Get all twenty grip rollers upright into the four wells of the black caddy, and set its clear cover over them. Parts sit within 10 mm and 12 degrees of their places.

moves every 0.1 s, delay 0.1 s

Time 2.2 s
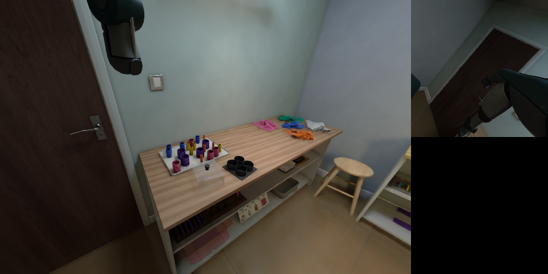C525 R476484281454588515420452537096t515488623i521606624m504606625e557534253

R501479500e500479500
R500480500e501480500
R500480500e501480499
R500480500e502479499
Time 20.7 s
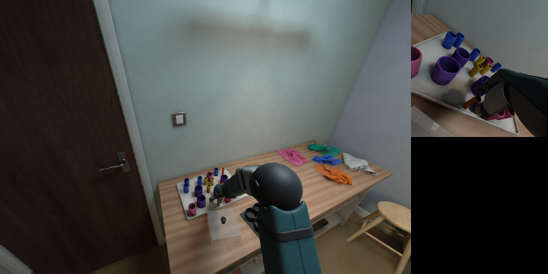C525 R519666395500600503485497599009t515531625i515565625m506544574e536549308

Rt500505500i500495500
Rt500502499i500498499
Rt501506498i501494498m500500498
Rt501507497i501494498m500500497
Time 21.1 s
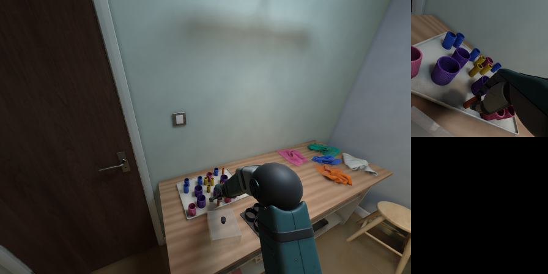C525 R519666395500600503485497599004t515534625i515562625m506544574e536549308

Rt501508498m500500497
R500498500i501494498m500500497
R500492500t500507498m500500497
R500483500m500500497
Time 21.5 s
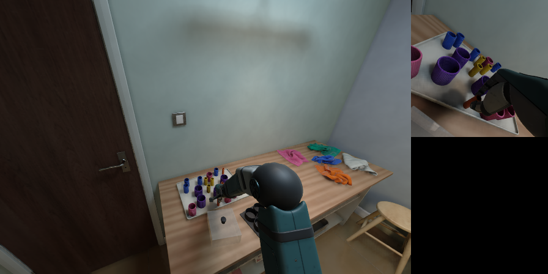C525 R519666395500600503485497599003t515535624i516562625m506544571e536549307

R500469500
R503459498m500500497
R514459491500503500500
R527468483500505500500
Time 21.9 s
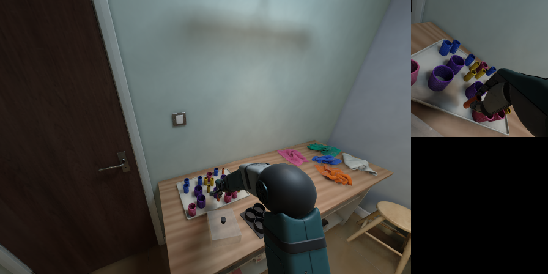C525 R521652395500600503486497599003t515535624i516562625m506544567e539542297

R537481477500507500500m500500498
R543492473500509500500
R546498472500510500500
R547500472500511500500
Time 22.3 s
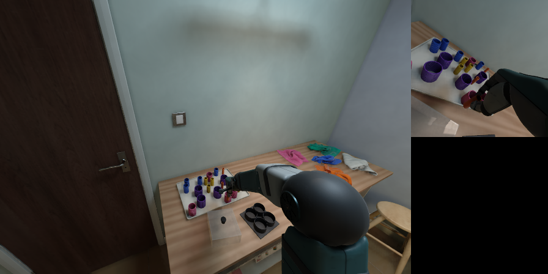C525 R534645386500600504496496600003t515535624i516562625m506544565e542538287

R548501472499511500500
R548501472499511499500
R547500472499512499500
R546500473500512500500
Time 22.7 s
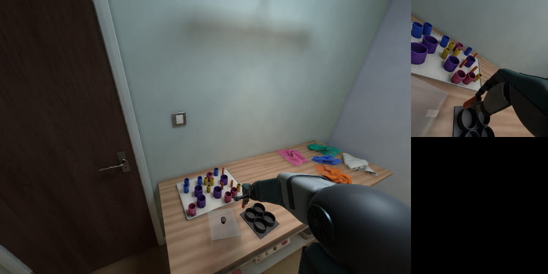C525 R553645374500600504512496599003t515535624i516562625m507544564e546535277

R540500477500510500500
R532501482499508499500
R521501488499505499500
R512500494500503500500
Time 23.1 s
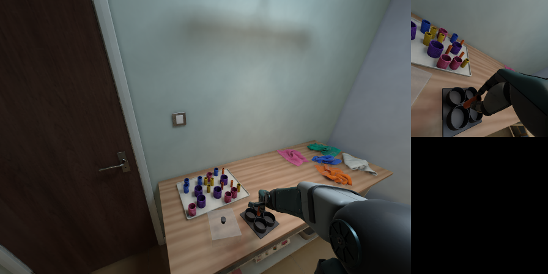C525 R569645364501600503527497596003t515535624i516562625m507544564e547534270

R506500498
R503500499
hold
hold
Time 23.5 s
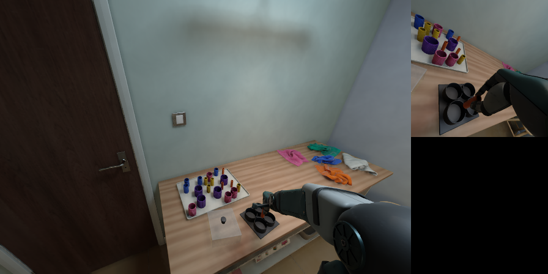C525 R571645363501600503529497596003t515535624i516562625m507544564e547534270

R501500500500500500500
hold
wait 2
R500507499
R499517498501499499500
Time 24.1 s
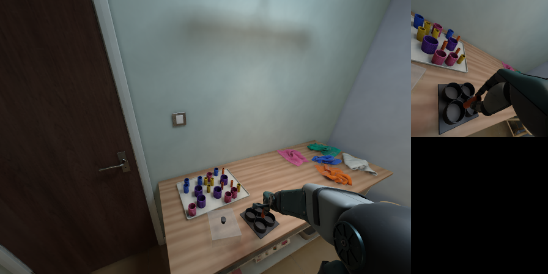C525 R571646363501600503529497596003t515535624i516562625m507544564e547534271

R499529498t502506498
R500537499
R500537500
R500530500
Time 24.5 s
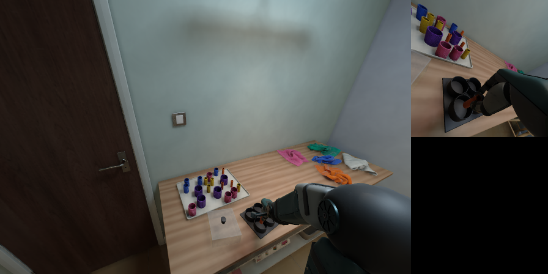C525 R571660362502600504528496596003t516535624i516562625m507544564e551537282

R500520499
R500512499
R500506500
hold
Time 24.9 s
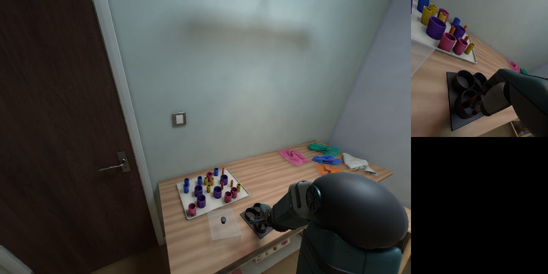C525 R571666362502600504528496596003t516535624i516562625m507544564e552539288

hold
hold
Rt500503499i500497499
Rt500501500i500499500
Rt500498500i500502500
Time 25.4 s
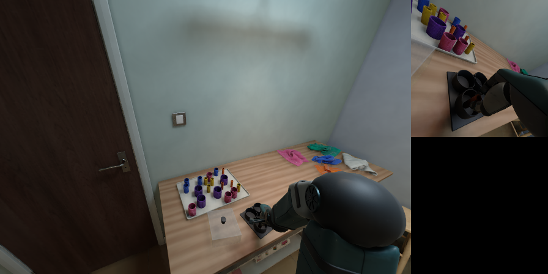C525 R571666362502600504528496596003t516535624i516562625m507544564e553539288

Rt500496500i500504500
Rt500496500i500504500
Rt500495500m500500502
Rt500496500i500501500
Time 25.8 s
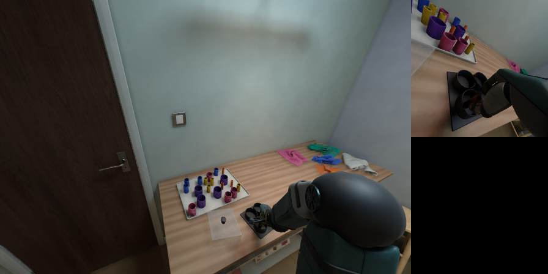C525 R571666362502600504528496596010t516531624i515566625m506544564e553539288

Rm500500503
R500495500
R500488500m500498505
R498480507500499500500
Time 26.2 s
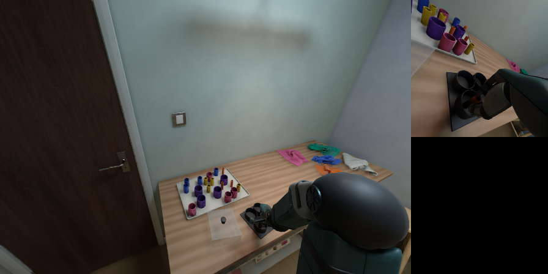C525 R571665362502600504528496596013t516528624i516567625m507544568e552539287

R493474520500497500500m500499504
R488476534500495500500
R484486544500494500500t500499500m500501502
R481495550500493500500
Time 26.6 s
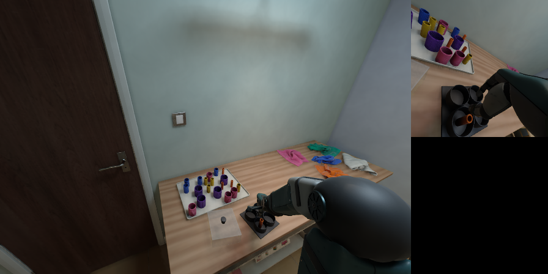C525 R567655375501600504522496597012t516527624i516567625m507542572e550538287

R480499552500493500500
R480500552500494500500m500501501
R480500553500495501500
R480500553500495501500
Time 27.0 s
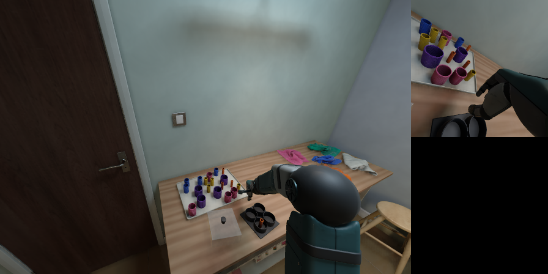C525 R560655394501600503514497599014t515527624i516567625m507543573e550543297

R480500552501495500500
R480500551501496500500
R480500551501496500500
R482501546501497500500
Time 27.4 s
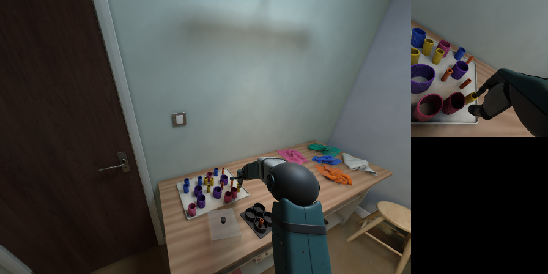C525 R552655416500600503507497600014t515527624i516567625m507544574e548552311

R486501538501498500500
R490500526501498500500
R494499515
R497499507
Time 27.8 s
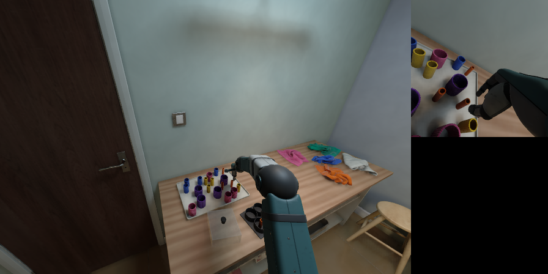C525 R547655431500600503504497600014t515527624i516567625m507544574e546562322

hold
hold
R500500500
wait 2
R500507500
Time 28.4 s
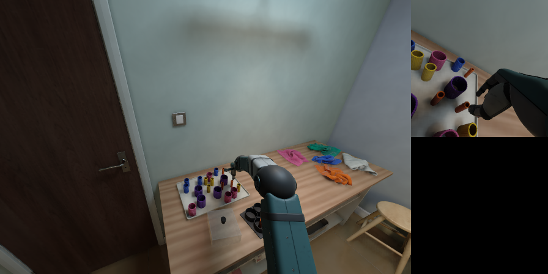C525 R546655432500600504504496600014t515527624i516567625m507544574e546562323

R499515500499500500500
R499522500
R499524500500500500500
R500520499
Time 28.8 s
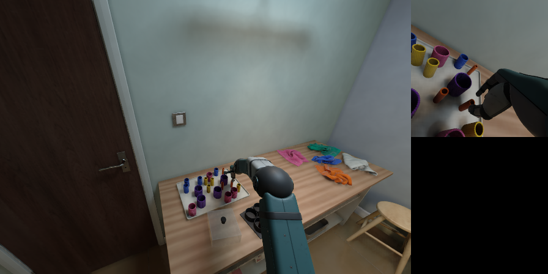C525 R546663432500600503504497600014t515527624i516567625m507544574e546566326

R500512499
R500505500
hold
R500500500
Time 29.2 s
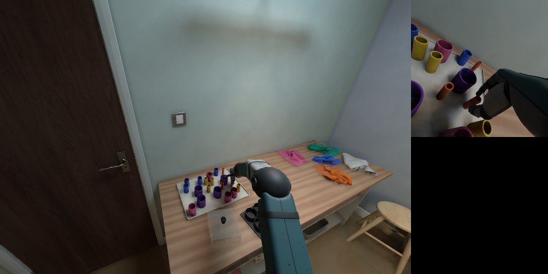C525 R546666432500600503504497600014t515527624i516567625m507544574e546567327

hold
Rt500505500i500496500
hold
Ri500496500
Rt500504500i500496500
Rt499504500i500496500
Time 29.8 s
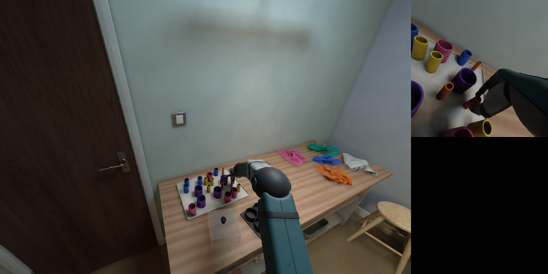C525 R546666432500600503504497600007t516531624i516563625m507544574e546567327

Ri500496500
Rt500502499i500498499
Rt501506498i501494498m500500498
Rm500500497
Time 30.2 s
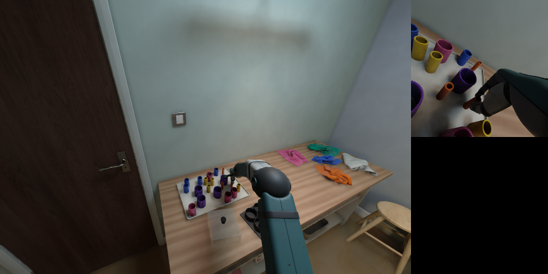C525 R546666432500600503504497600005t515533624i515561625m507544574e546567327

Rt501507498i501494498m500500497
R500498500m500500497
R500492500m500500497
R500483500t501506499m500500497
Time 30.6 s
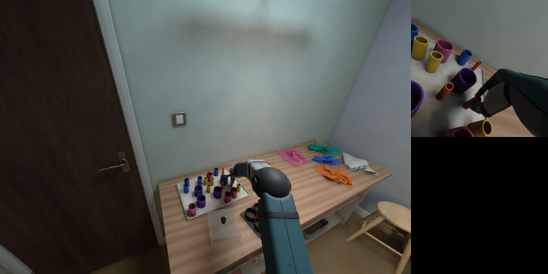C525 R546666432500600503504497600004t515534624i516560625m507544570e546567326

R500469500
R501459498m500500497
R509459486500502500500
R518468473500503500500
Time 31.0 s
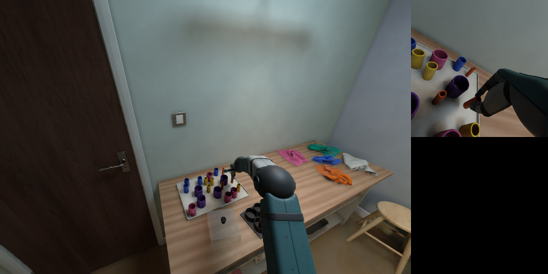C525 R546654431500600503504497600004t515533624i516560625m507544567e546562322

R524481463500504500500t501506498m500501498
R527492458499505500500
R530498456499506500500
R531500455499507500500
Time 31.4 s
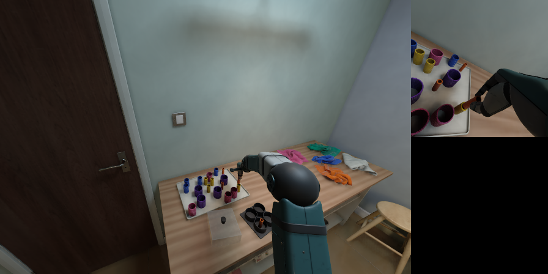C525 R556645415500600503511497599004t515533624i516560625m507545564e549548306

R530500455500507500500
R530500455500507500500
R531500455499508500500
R531500456499508500500
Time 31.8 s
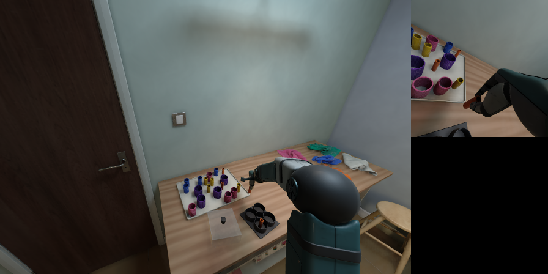C525 R567645398500600504520496598004t515533624i516560625m507545564e551542296

R531500456499508500500
R529500458499508500500
R525500464499507500500
R520501472499506500500
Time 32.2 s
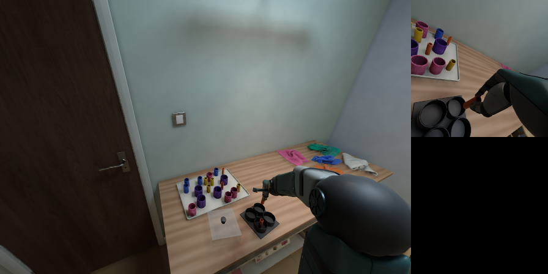C525 R579645379501600504532496595004t515533624i516560625m507545564e552537284

R514501482499504500500
R509500491
R505499496500501500500
R502500498
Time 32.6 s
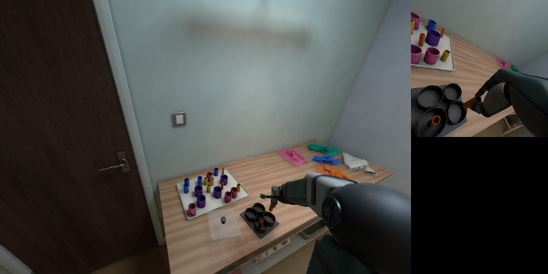C525 R585645371501600503537497593004t515533624i516560625m507545564e552536279

R501500500500500500500
hold
R500500500
hold
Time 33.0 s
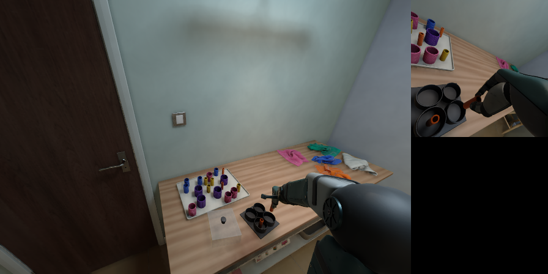C525 R585645371501600503538497592004t515533624i516560625m507545564e552536279

hold
hold
R500508500
R500517500499499500500
R500529501
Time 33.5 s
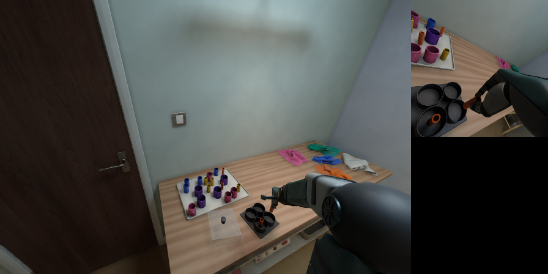C525 R585647371501600503538497593004t515533624i516560625m507545564e552536280

R500537500
R500536500
R500529500
R500520499
